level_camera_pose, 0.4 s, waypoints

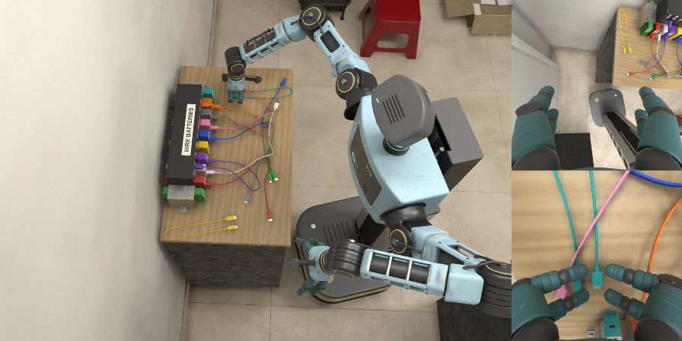R -86 1616 1021, 0 100 0, -11 0 -99, 18, tips 19 -17 109, 19 17 109, -19 17 109, -19 -17 110. L 118 1281 284, -33 93 14, -1 -15 99, 112, tips 19 66 131, 19 -66 131, -19 -66 131, -19 66 131. Base. Camera 2435, -1 92 40, 100 1 0
R478904505500600500489500401018t500500500i500500500m500500500r500500500 L529820321467593514499485599112t500500500i500500500m500500500r500500500 B500500500

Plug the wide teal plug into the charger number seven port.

R480912505500600500489500401017i500499500r500499500 L529820321467593514499484599112
